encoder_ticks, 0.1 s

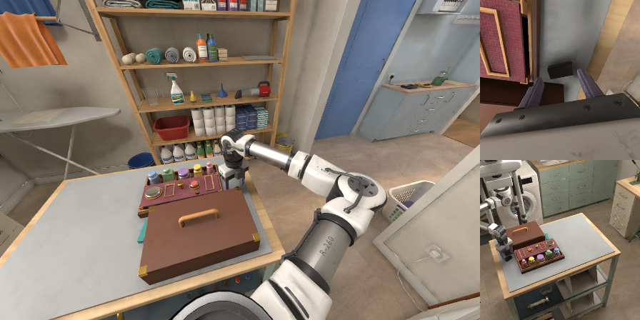R joints 69 96 -89 108 -84 89 17, 705 -119 62, 1 1 -100, 37 -93 0, 66. Torso joints 616. Base. Camera 253 -22 569, 76 -20 -62, -26 -97 0
2830,3139,1041,3275,1094,3062,2245,66,616,0,0,2048

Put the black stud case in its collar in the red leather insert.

2829,3132,1031,3274,1084,3055,2244,66,616,0,0,2048
